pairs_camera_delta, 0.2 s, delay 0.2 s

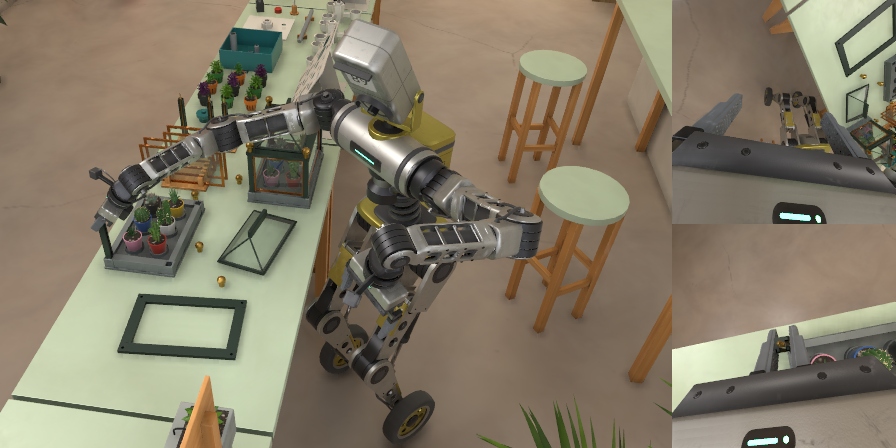R -634 -1 1730, -64 52 56, 14 -64 75, 16. L 55 160 1240, -19 59 79, -58 -71 40, 110. Base. Camera 1315, 4 -75 -66

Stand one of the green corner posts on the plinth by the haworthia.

R: position x=+0 y=+3 z=+3 rotation rx=+0.3 ry=+0.0 rz=-0.2 grip=-16 | L: position x=+0 y=+0 z=+0 | base forward=+0 left=+0 turn_left=+0.0
